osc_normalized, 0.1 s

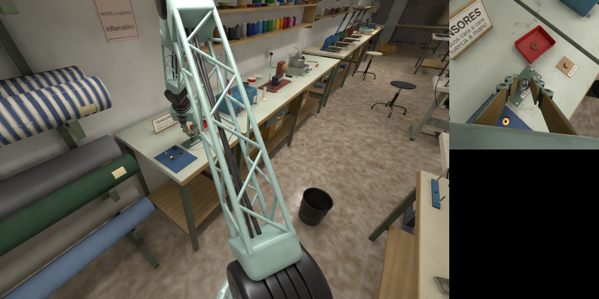R 804 -508 958, 23 -35 -91, -84 -54 0, 37. Camera 33 142 1607, 48 -61 -62, -79 -62 0

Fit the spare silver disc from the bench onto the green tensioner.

[0.002, 0.002, -0.017, 0.000, 0.000, 0.000, 0.64]
